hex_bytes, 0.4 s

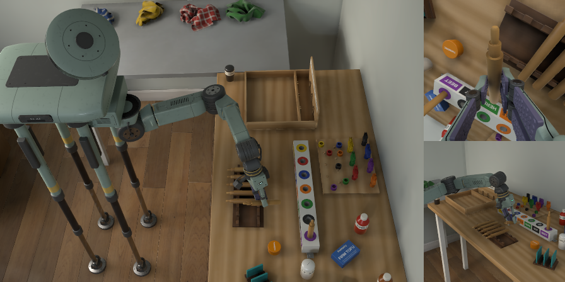R 78 1567 995, 21 95 -23, -36 29 89, 19. Base. Camera 1680, -5 77 63, 100 7 0

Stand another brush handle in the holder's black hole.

6D36F57D68CD9E0518E86800800800
